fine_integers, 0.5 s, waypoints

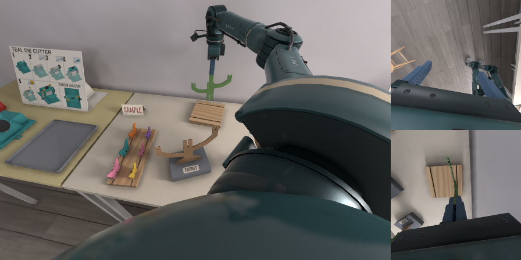R 455 -638 221, 1 0 -100, 57 -82 1, 4. L 368 475 393, 0 0 -100, 0 -100 0, 110. Base. Head -51 47. Camera 80 -62 558, 43 -53 -73, -77 -63 0
45528,-63777,22115,29947,9332,112,370,36822,47483,39287,-31412,-16,-5,11000,0,0,0,-8835,8197

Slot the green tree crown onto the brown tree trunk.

43759,-53570,30535,25936,17680,119,0,36801,47503,39288,-31415,-16,-9,11000,-5,11,1,-8822,8196
